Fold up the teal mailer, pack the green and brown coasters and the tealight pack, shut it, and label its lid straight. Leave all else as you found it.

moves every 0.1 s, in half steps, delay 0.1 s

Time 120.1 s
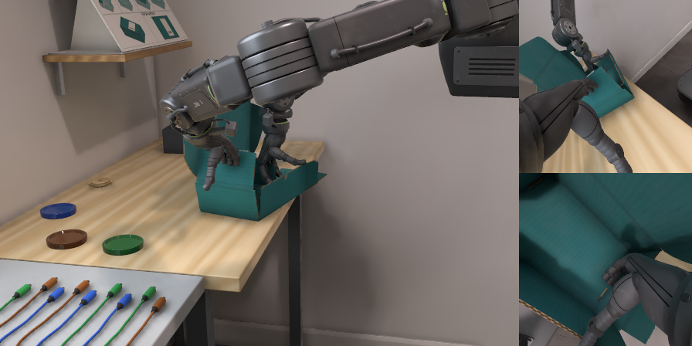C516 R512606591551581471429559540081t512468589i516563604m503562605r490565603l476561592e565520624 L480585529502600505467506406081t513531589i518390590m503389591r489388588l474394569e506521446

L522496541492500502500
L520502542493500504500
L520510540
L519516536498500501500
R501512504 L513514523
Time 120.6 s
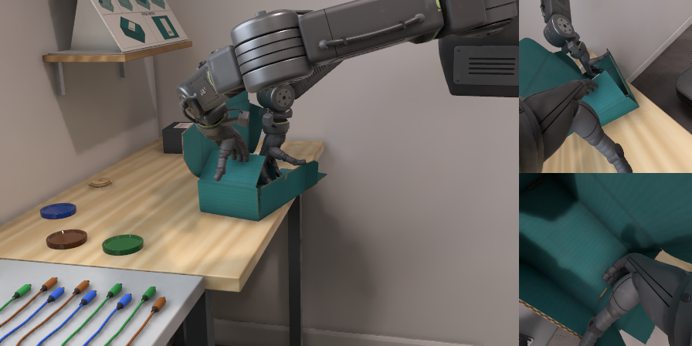C516 R512606591551581471429559540081t512468589i516564604m503562605r490565603l476561592e565520624 L485585537500600500467500406081t513531589i518390590m503389591r489388588l474394569e503519453

hold
L503504503i500501501
hold
L501502502m501498499
L499502504500500500500t500497502i500504503m501501502r500504503l501502503
L498502509510500497500t500492507i500509507m501507507r500509507l502506508
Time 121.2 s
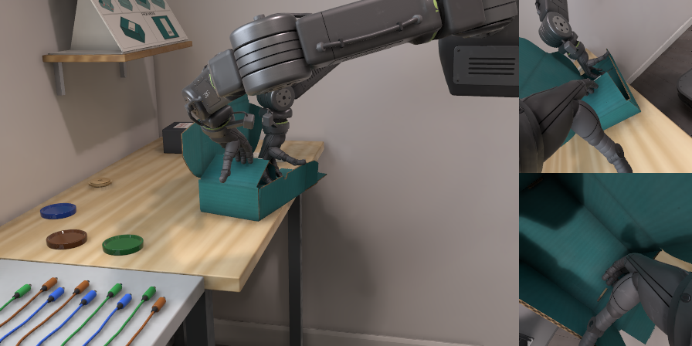C516 R512606591551581471429558540081t512468589i516564604m503562605r490565603l476561592e565520624 L486587540500600500467500405081t513531589i518390590m502390591r489388588l474394569e503520454

L498504515519500493500t500489509i500513510m501511509r500513509l502509510
L497504518524502491500t500491507i500513509m500512509r500513509l502510510
L497506520526500490500t500494504i500514508m500514508r500512508l501511509
L498506521528500490500t500496502i500515506m499513506r500512505l500511508
L498508521529500492500t500495503i500513504m499513504r500513503l500509506
